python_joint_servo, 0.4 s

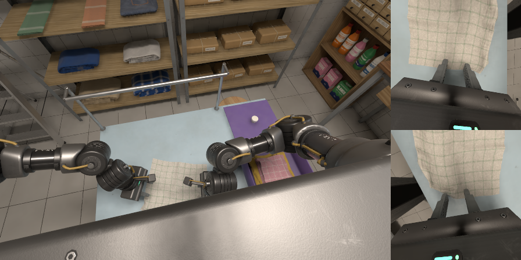R joints 41 20 -97 119 -72 -59 93, 246 -65 65, 10 23 -97, 99 -14 7, 38. L joints 58 33 -109 115 -49 -33 45, 305 139 65, -4 -26 -97, -92 39 -7, 38. Torso joints 937. Base. Head -12 60. Camera 116 -14 795, 49 -10 -87, -21 -98 0
right.servo_j([0.717, 0.354, -1.686, 2.078, -1.253, -1.023, 1.618])
right.gripper.move(0.038)
left.servo_j([1.010, 0.571, -1.910, 2.009, -0.855, -0.583, 0.780])
left.gripper.move(0.038)
torso.move(0.937)
base.move(0.000, 0.000, 0.000)
head.move(-0.209, 1.047)

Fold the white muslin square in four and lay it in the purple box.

right.servo_j([0.804, 0.307, -1.762, 2.049, -1.293, -0.956, 1.839])
left.servo_j([1.039, 0.507, -1.902, 1.958, -0.935, -0.552, 0.910])
head.move(-0.212, 1.046)
